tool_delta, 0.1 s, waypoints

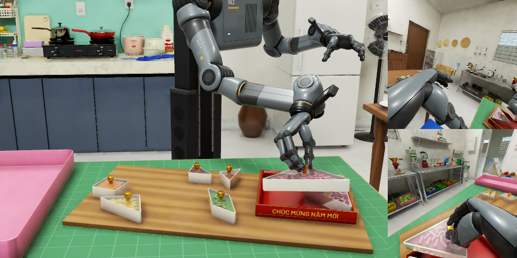R 263 380 1003, 24 82 -52, -90 0 -43, 7, tips 16 34 123, 25 59 125, 6 56 124, -13 42 57. L 520 187 1569, -27 55 -79, -84 27 47, 96, tips 17 13 122, 29 -106 123, 6 -107 125, -18 -107 121. Base. Camera 512, 0 28 96, 100 1 0

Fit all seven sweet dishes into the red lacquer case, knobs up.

R491500512499499499493t505532485i498481492m500484492r500499501 L500500500 B500500500
